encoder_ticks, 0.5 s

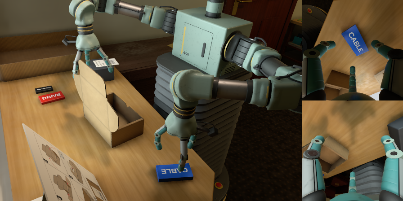R joints 105 45 -93 102 -108 108 9, 486 -205 990, -2 13 -99, -97 -24 -1, 142, tips 0 -82 147, 71 41 146, -71 41 146. L joints 107 56 -106 109 -114 102 79, 463 306 925, 0 0 -100, 51 86 0, 98, tips 0 59 147, 48 -28 147, -48 -28 147. Torso joints 302. Base. Camera 898 682 1482, -54 -64 -55, -79 61 6
3238,2560,992,3208,818,3281,2147,142,0,-82,147,71,41,146,-71,41,146,3261,2686,842,3286,753,3212,2942,98,0,59,147,48,-28,147,-48,-28,147,302,0,0,2048

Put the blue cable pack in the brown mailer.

3238,2560,992,3207,818,3281,2147,142,0,-82,147,71,41,146,-70,41,146,3210,2682,834,3287,732,3162,2978,105,0,61,146,52,-30,147,-52,-30,147,302,0,0,2048
